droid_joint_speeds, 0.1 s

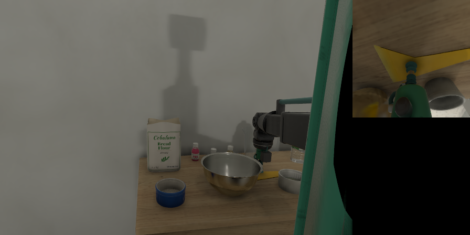R joints -29 81 134 106 0 -81 -9, 669 347 10, 0 -1 -100, 62 -78 0, 0. Torso joints 536. Camera -136 211 373, 82 53 -20, 54 -84 1

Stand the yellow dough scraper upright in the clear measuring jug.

[0.00, -0.03, 0.001, 0.001, 0.00, 0.03, 0.00, 1.00, 0.000]
